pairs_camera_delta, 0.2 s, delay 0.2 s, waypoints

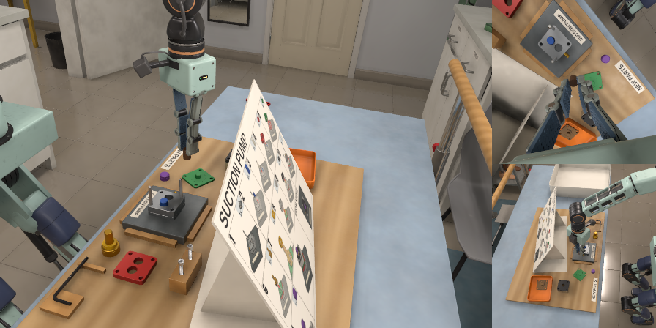R -116 -44 818, -6 83 55, -69 -43 58, 15. Base. Camera 569, 6 -84 -54

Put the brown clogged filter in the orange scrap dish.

position x=+48 y=-31 z=+87 rotation rx=+0.8 ry=-6.2 rz=-4.4 grip=-7 | base forward=+0 left=+0 turn_left=+0.0
